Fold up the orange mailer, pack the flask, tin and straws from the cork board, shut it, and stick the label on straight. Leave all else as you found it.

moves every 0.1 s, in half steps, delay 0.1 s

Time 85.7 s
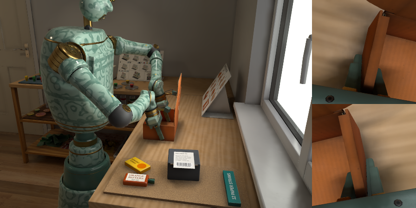C519 R509651553535594495484500401009e467595488 L520651612535593494484500401009e495560675

R506498497 L504502499
R529498480499498496500 L525500483501498496500
R554500463 L545502466500496498500
R565500455500496498500 L556502457500496498500e529498450
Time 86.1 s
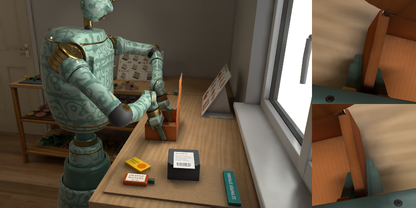C519 R514651549536593495486500401009e467593485 L524651608536593495486500401009e498560672

R567500455498496498500 L558502458500496498500
R563500456498496498500 L556502459500496498500
R565500457 L554500459498494498500
R565500455500496500500 L556500457
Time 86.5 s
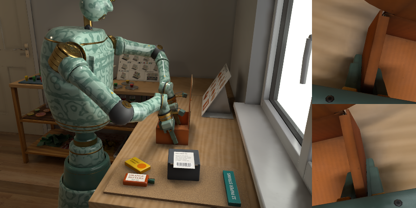C519 R530651539537593497490501400009e469589482 L538651598536593496490500401009e503560661

R558500458 L552500461501496496500
R536500473 L534500476
R512500489498500498500
L502500500
